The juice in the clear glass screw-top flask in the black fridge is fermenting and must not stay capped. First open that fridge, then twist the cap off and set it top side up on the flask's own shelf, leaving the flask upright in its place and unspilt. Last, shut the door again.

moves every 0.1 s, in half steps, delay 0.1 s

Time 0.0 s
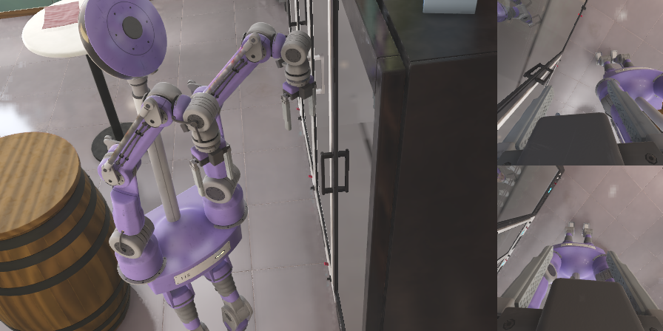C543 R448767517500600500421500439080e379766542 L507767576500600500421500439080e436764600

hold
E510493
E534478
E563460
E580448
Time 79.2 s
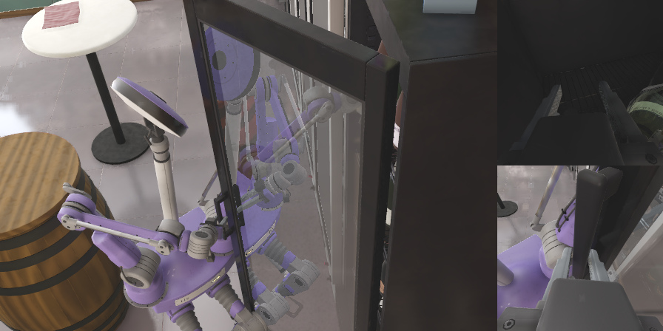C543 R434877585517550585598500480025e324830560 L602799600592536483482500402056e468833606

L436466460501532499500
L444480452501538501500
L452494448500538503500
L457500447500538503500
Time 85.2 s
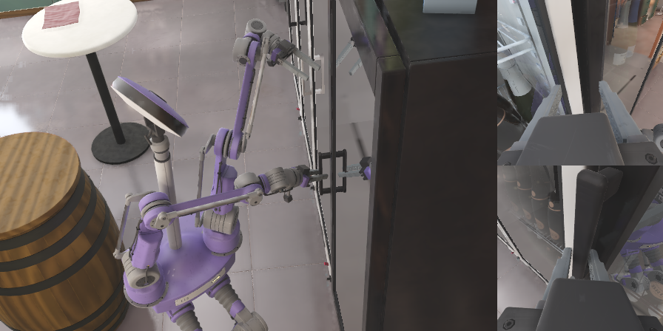C543 R527877630567550555563500422025e390829555 L522777648574534442438499421056e446825624

R507500493499500499500
hold
hold
hold
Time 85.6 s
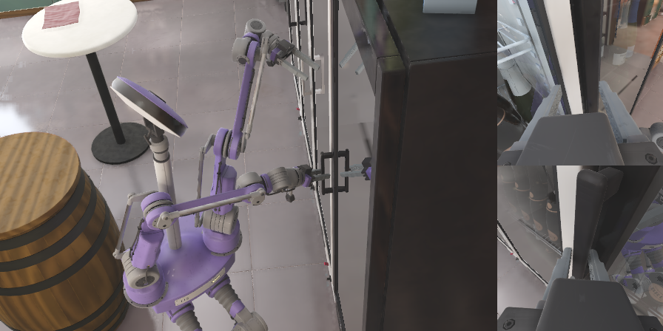C543 R528877630567550555563500423025e392830556 L521777647574534442438500422056e446825624

hold
R501500499500500500500
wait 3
R501500499500500500518
hold
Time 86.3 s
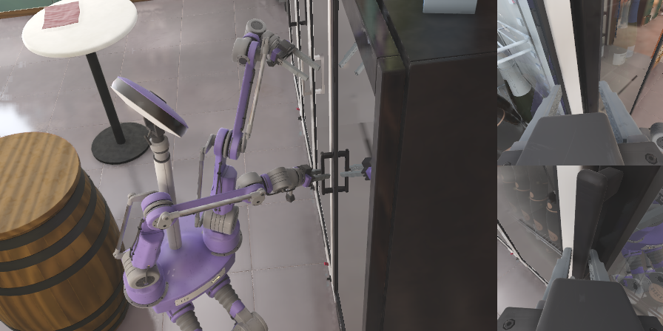C543 R528877630567550555563500423025e392830556 L521777647574534442438500422056e446825624

hold
hold
R499500499
R490492488499502499500
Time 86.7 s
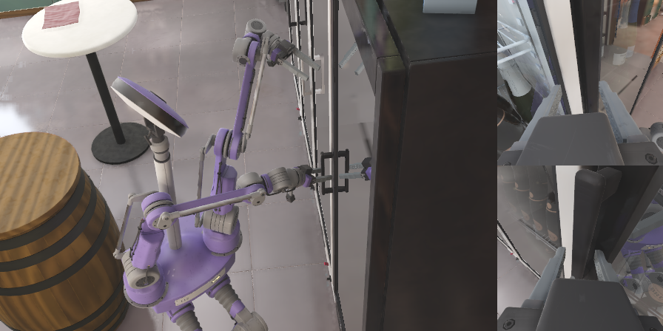C543 R528877630567550555563500423043e392830556 L521777647574534442438500422056e446825624

R478480474499502499506
R456468462
R438462455500500500514
R427460455
